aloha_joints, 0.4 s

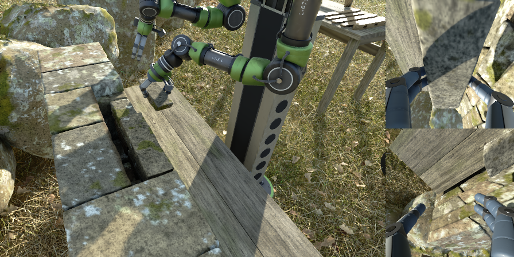R joints 6 -24 131 -43 -104 -72, 325 -334 927, 28 -13 -95, 49 87 2, 93, tips 0 -56 145, 12 55 147, -12 54 147. L joints -60 -9 102 -36 -58 -103, 336 -132 837, 9 -33 -94, 100 3 9, 63, tips 0 37 145, 12 -43 147, -12 -43 147. Torso joints 693. Base. Camera 620 675 1389, -38 -65 -65, -88 46 5
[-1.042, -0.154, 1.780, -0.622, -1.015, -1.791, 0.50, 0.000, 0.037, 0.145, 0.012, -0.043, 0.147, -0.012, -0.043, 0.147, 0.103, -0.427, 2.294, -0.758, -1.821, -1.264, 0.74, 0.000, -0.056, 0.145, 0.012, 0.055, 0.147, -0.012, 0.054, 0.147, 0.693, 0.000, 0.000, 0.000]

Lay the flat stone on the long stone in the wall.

[-0.798, -0.171, 2.090, -0.352, -1.128, -2.214, 0.38, 0.000, 0.007, 0.136, 0.012, -0.017, 0.143, -0.012, -0.016, 0.142, 0.102, -0.428, 2.294, -0.758, -1.820, -1.262, 0.74, 0.000, -0.056, 0.145, 0.012, 0.055, 0.147, -0.012, 0.055, 0.146, 0.694, 0.000, 0.000, 0.000]
